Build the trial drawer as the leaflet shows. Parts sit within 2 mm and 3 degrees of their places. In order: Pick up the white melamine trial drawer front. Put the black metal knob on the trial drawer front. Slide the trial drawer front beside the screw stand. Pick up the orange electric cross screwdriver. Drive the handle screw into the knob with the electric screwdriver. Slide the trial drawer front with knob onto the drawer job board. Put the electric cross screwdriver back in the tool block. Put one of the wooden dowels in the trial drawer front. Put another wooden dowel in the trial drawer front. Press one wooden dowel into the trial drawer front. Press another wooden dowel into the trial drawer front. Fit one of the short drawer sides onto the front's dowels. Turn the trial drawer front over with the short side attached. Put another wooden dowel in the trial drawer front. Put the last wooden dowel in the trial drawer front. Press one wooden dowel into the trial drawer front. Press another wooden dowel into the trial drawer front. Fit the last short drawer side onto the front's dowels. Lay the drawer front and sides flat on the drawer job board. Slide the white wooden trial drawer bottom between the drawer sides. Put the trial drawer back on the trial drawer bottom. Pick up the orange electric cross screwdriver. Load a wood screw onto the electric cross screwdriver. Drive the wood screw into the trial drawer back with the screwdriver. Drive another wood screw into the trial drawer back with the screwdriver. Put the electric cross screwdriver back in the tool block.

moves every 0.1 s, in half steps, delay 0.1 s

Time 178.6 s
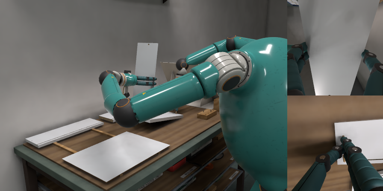C514 R543606607486598489435483426000t500519641i512520657m488521657e621523615 L498558562563515576423499564110t500565646i512438647m488438647e485566449

R503522499t500517483i500487497m500494499
Rt500518482i500483497m500494499
Rt500517483i500482496m500493499
Rt500518482i500483497
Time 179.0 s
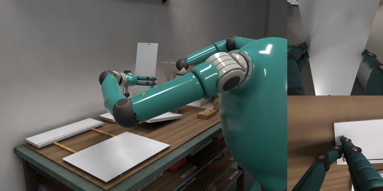C514 R543606606486598489436483426000t500519641i512519657m488521657e621523616 L498558562563515576423499564110t500565646i512438647m488438647e485566449

R505512503t500517483i500480496
R508492506t500518482i500479495
R500478510t500517483i500477495
R486474520t500516485i500486497
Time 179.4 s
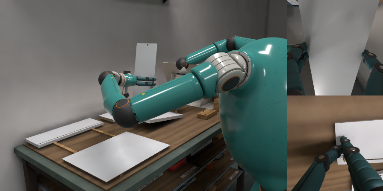C514 R544605607487599489435483425000t500518641i512518657m488521657e622523616 L497559562563516576423500564110t500565646i512438647m488438647e485566449

R474480528i500494499
R464490531i500497500
R461498532
R460500531t500517484e459510486
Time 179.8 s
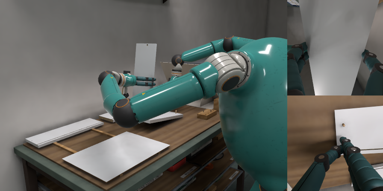C514 R538601613488599490435485425000t500518641i512519657m488521657e618523614 L497559562563516576423499564110t500565646i512438647m488438647e485566449

R468500526t500516485e466508486
R484500513t500517484
Ri500495499
Rt500516485
